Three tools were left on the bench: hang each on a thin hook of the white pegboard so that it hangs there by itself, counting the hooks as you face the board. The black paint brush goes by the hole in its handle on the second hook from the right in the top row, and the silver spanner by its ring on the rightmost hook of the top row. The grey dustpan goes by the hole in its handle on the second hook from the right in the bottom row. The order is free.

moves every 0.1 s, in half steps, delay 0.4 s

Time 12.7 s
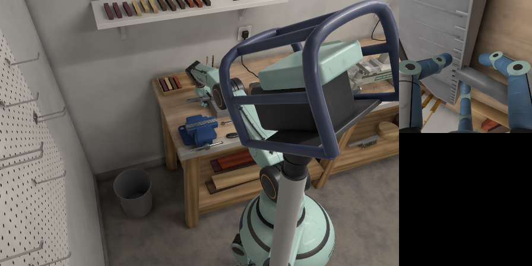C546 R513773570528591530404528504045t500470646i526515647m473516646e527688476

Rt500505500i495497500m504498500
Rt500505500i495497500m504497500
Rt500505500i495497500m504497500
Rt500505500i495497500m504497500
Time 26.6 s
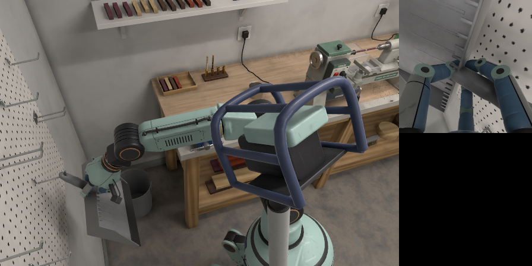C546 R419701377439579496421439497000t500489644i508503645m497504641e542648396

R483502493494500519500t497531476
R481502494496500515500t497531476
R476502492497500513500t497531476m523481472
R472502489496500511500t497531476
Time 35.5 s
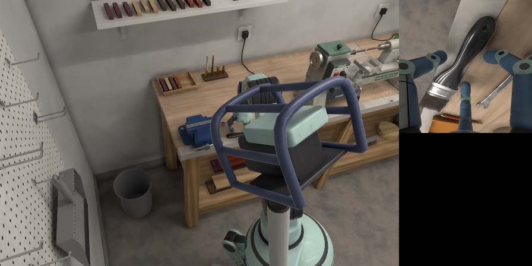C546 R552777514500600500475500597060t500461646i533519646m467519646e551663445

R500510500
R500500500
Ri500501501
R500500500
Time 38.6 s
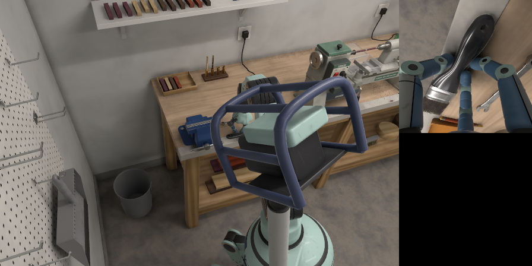C546 R551779515500600500475500597022t500471647i513509647m488507647e551664446

Rt500510496i491493494m510494494
Rt500521491i479486483m522487484
Rt500530486i470481472m531482473
Rt500530485i471481472m530482473
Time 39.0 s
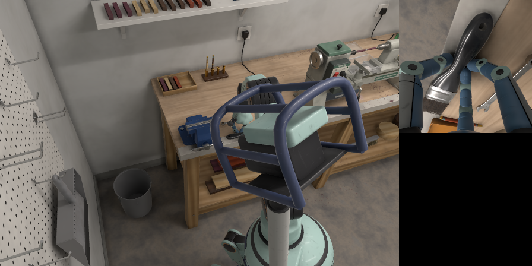C546 R551779515500600500475500597017t500470648i508506648m492505647e551664446

R500500500t500526488i474483477m526484477
Rt500521491i479486483m522486483
hold
hold
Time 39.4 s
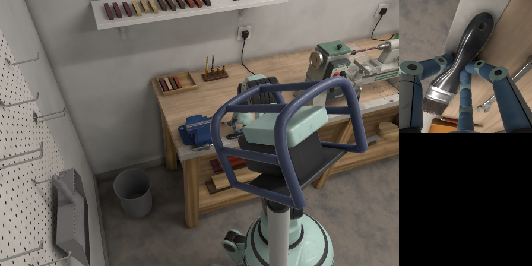C546 R552779514500600500475500597012t500472647i505505646m495504645e551664446

R500498500
R500492500e501490497
R500480500e502478499
R500466500e504464498
R498456501e503458496
R498448501t500522491i478485482m523486482e504454494
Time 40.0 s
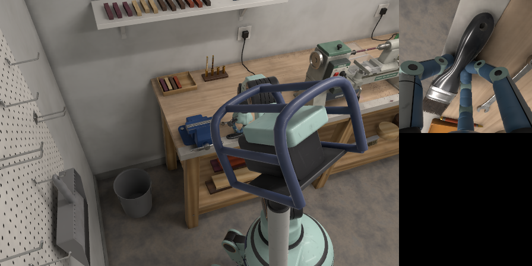C546 R552779514500600500475500597012t500472646i505505646m495504646e551664446

R498448501t500524489i476484479m525485479e504454494
R500454500t500525489i475483478m526484478e503456496
R498458501t500528487i472482474m529482474e502456499
R498458501t500529485i471481472m530482472e502456499
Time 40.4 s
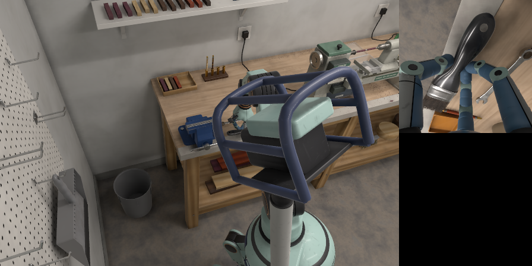C546 R551772514500600500475500597012t500472646i505505646m495504646e552657445

R498458501e502456499
R500456500t500529486e502454499
R500458500t500528486e503454501
R498460501501500502500e502454504
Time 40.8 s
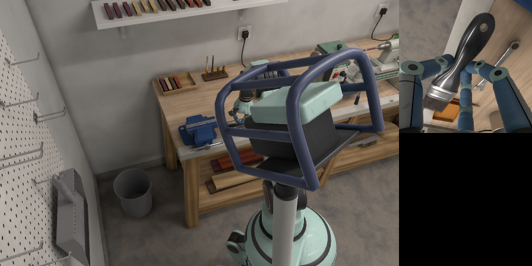C546 R551761514500600500475500597012t500473646i505505646m495504646e552648445

R498460501e502454504
R498460501e503454505
R500462500e501454506
R500464500e502454508
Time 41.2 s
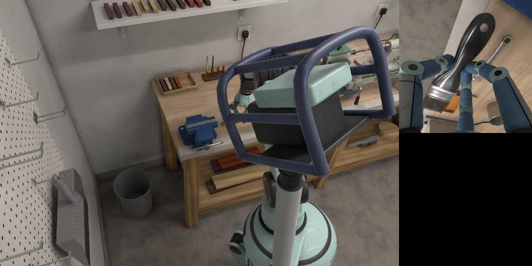C546 R551752515500600500475500597011t500473646i505505646m495504645e552638445

R502472499501500497500e503456512
R504486498e503470512
R504498498499500498500
hold
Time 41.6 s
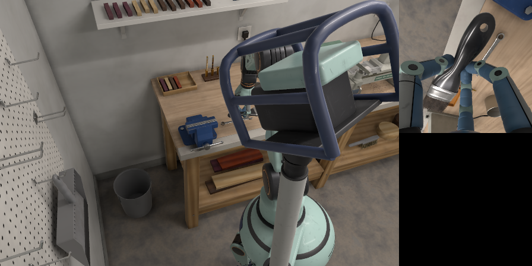C546 R551743515499600500475499597011t500473646i505505646m495504645e553628446

R505498497
hold
hold
R479478494
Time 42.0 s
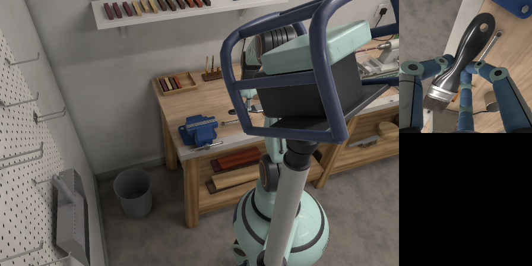C546 R551740515500600500475500597011t500473646i505505646m495504645e554621448

R464458486499500503500
R450440480498500505500
R438432477496500506500
R430426476496500506500
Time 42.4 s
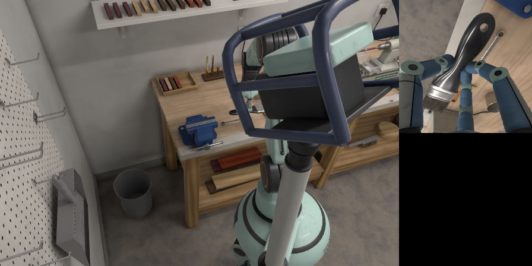C546 R551740514500600500475500597011t500473646i505505646m495504645e554622448

R430424476496498506500
R430420474497498508500
R429420473497500508500
R428420475496500506500
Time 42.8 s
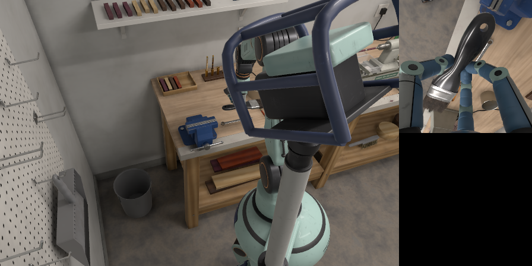C546 R541728510497600499475500597011t500473646i505505646m495504645e551617440

R428422475496498506500
R430424472497498508500
R430422467497498508500
R430424461495498509500
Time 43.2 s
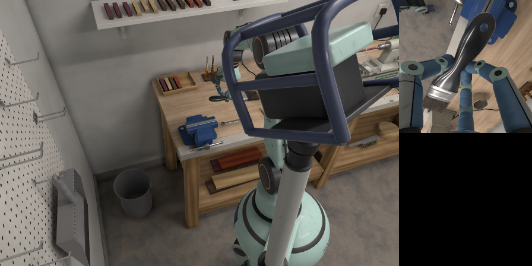C546 R526712505492600497475501597011t500473646i505505646m495504645e549612430

R430428457495500509500
R433432450496500511500
R434432443495498512500
R437434440495498512500
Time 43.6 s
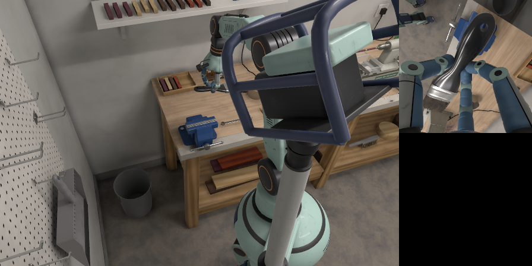C546 R511695498488599496474501596011t500473646i505505646m495504645e547610423

R437436440496498511500
R436438438496498511500
R436438438495498512500
R438438437495498512500
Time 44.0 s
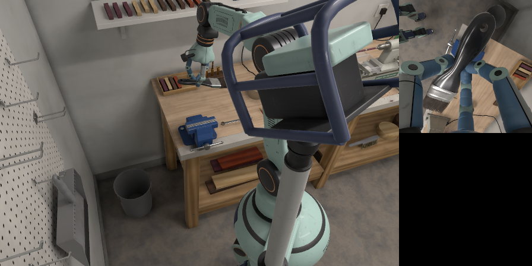C546 R496679487481598493473502596011t500473646i505505646m495504645e547608416

R438438437495498512500
R435438436495498512500
R436438438495500512500
R436438438495500512500
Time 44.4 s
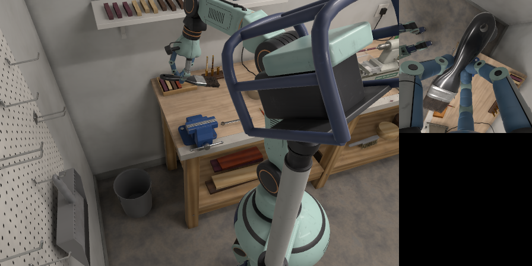C546 R482666473474596490472502596011t500473646i505505646m495504645e548606409

R436436438495498512500
R435436436495498512500
R437438435496498511500
R438440437496498511500
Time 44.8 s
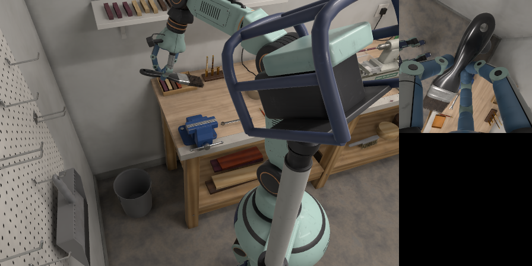C546 R468652459467593487471503596011t500473646i505505646m495504645e548606406

R438440437495498512500
R438444432495498512500
R436450429496498511500
R437456422496498511500
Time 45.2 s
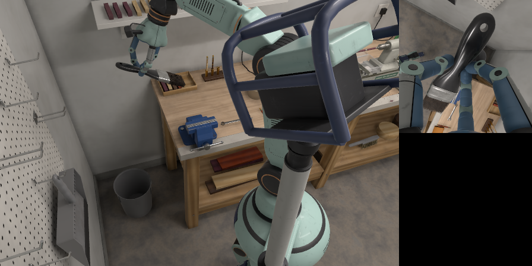C546 R454638445460590484470503595011t500473646i505505646m495504645e546606405

R439464416495500509500
R442468417497500508500
R442474419497498508500
R441482431
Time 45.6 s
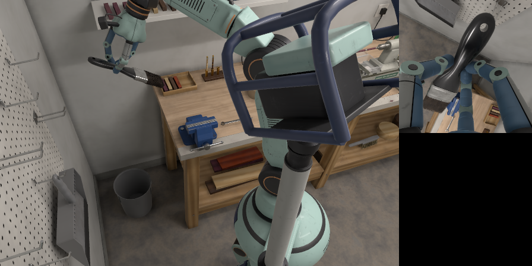C546 R440626431454587481468503595011t500473646i505505646m495504645e539608406

R442492446497500504500
R447500464497500504500
R456502479
R476502492
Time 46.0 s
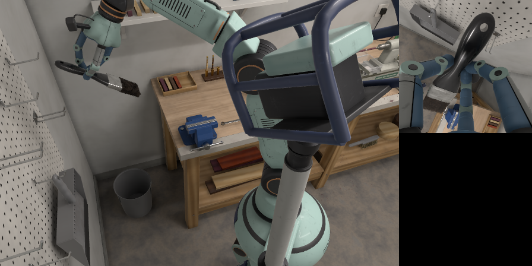C546 R427619412449584480468503595011t500473646i505505646m495504645e531610404

hold
hold
hold
R510504493503500496500
